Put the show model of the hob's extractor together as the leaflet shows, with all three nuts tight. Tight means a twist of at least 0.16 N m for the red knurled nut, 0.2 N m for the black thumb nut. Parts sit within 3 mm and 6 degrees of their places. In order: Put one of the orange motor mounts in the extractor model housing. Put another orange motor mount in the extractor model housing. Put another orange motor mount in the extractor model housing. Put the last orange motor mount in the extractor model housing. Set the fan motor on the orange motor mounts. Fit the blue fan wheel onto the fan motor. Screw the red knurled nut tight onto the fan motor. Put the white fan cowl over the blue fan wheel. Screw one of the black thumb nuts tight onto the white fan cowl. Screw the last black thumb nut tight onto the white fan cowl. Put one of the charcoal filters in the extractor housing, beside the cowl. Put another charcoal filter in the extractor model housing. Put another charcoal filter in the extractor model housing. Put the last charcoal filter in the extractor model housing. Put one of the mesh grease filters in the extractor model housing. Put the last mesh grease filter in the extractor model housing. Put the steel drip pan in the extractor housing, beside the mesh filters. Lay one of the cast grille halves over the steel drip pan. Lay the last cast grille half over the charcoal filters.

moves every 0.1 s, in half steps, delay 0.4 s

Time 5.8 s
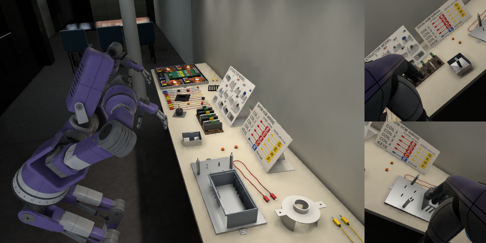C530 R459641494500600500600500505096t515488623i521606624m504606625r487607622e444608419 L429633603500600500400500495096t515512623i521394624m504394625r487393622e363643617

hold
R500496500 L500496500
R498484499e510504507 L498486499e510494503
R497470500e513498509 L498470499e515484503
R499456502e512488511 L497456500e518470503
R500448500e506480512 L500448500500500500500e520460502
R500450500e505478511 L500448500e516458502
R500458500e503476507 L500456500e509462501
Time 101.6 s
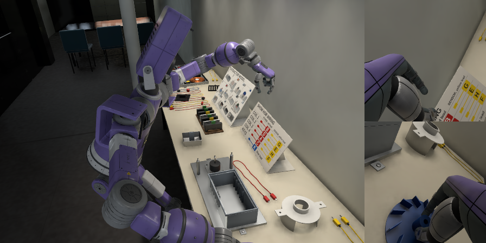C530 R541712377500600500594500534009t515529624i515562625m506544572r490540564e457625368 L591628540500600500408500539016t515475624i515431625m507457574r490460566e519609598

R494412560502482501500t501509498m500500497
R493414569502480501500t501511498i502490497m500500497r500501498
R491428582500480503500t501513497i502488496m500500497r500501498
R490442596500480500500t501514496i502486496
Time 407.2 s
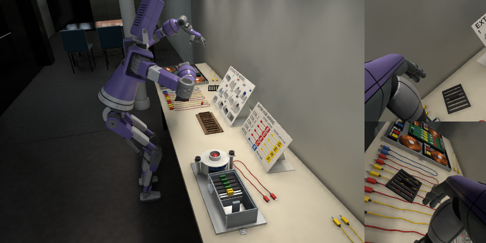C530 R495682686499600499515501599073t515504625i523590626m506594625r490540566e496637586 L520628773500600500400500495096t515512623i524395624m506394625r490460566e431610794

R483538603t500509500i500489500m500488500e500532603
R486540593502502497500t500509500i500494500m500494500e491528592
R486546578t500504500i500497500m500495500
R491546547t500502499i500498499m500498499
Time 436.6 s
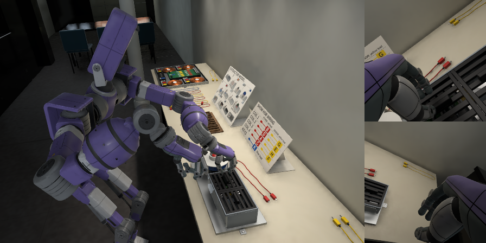C530 R499628398499600500599501489020t515529624i524565625m507564625r490540566e411614383 L536682467502600497401502488020t515470624i524436625m506436625r490460566e494635539

L492424553500540503500e498458579
L491424555500538503500
L491424557502538501500
L490426559502538501500
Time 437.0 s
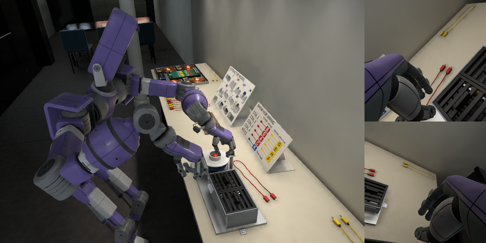C530 R499628398500600500599501489020t515529624i524565625m507564625r490540566e411614383 L535667476502600498401502515020t515470624i524436625m506436625r490460566e496628556

L490430559502538501500
L492454549502536501500
L496478537502534501500
L498504520500526503500
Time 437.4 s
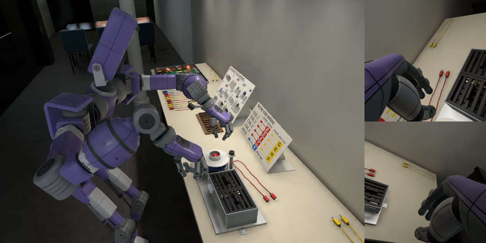C530 R499628398500600500599501489020t515529624i524565625m507564625r490540566e411613383 L533652487501600499409501541020t515470624i524436625m506436625r490460566e495621571

L499518509499518502500
L499516502
L500506500
hold
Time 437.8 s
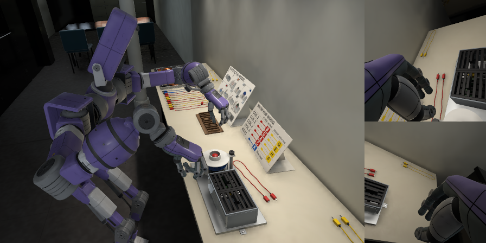C530 R499628398500600500599501489020t515529624i524565625m507564625r490540566e411613383 L531642498501600500422501563020t515470624i524436625m506436625r490460566e492617582

hold
hold
hold
hold
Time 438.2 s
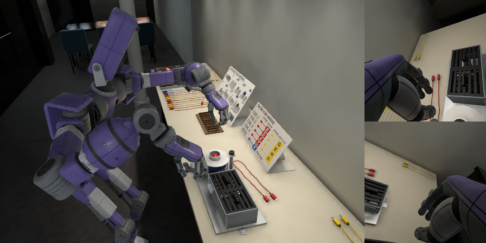C530 R499628398499600500599501489020t515529624i524565625m507564625r490540566e411613383 L531644499500600499428501569020t515470624i524436625m506436625r490460566e491619584

hold
hold
hold
hold
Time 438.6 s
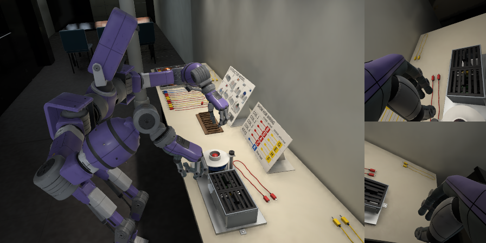C530 R499628398499600500599501489020t515529624i524565625m507564625r490540566e411613383 L531644499500600499427500569020t515470624i524436625m506436625r490460566e491619584

hold
hold
hold
hold
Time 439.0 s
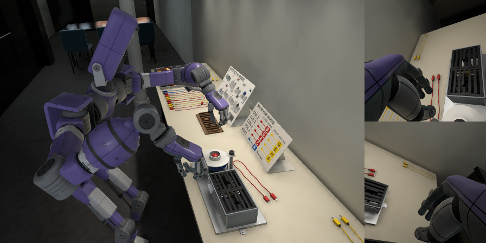C530 R499628398499600500599501489020t515529624i524565625m507564625r490540566e411613383 L531644499500600499427500569020t515470624i524436625m506436625r490460566e491619584

done
